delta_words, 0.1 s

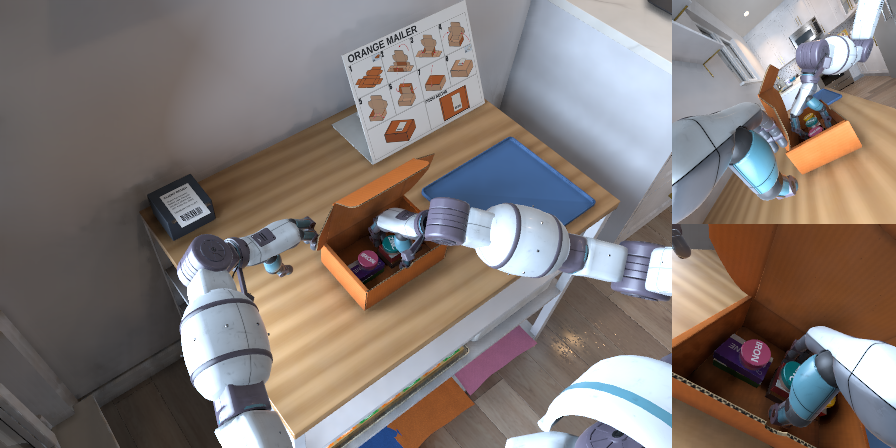R 144 1173 825, -1 100 0, -60 -1 80, 69, tips 21 14 153, 29 104 155, 6 103 154. L -68 1076 745, 33 90 30, -67 44 -60, 55, tips 21 -20 153, 29 -95 154, 6 -95 154. Base. Camera 1996, 1 79 61, 100 -1 0

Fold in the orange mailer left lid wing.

R right 1 down 13 near 1 tipright 1 open 4t500497500i501500500m500502501 L right 34 up 4 near 2 tipaway 4 cw 1 tipright 4 open 1t500499500i501499500m500500500 B500500500
